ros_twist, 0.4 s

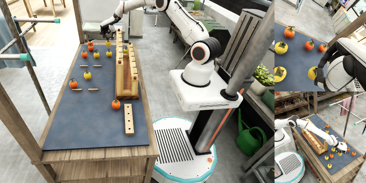R 565 -643 924, 0 -2 -100, 91 -41 0, 0, tips 25 56 155, 26 76 157, 9 64 89, -14 61 80, -31 59 72. Base. Camera 536 713 1484, -14 -75 -64, -99 14 6

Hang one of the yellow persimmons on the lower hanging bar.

twist: {linear: {x: -0.171, y: 0.082, z: 0.100}, angular: {x: -0.33, y: 0.13, z: 0.40}}
gripper: {position: 0.000}
thumb: {thumb_x: 0.000, thumb_y: 0.000, thumb_z: 0.000}
index: {index_x: 0.000, index_y: 0.000, index_z: 0.000}
middle: {middle_x: 0.000, middle_y: 0.000, middle_z: 0.000}
ring: {ring_x: 0.000, ring_y: 0.000, ring_z: 0.000}
little: {little_x: 0.000, little_y: 0.000, little_z: 0.000}
cmd_vel: {linear: {x: 0.000, y: 0.000}, angular: {z: 0.000}}
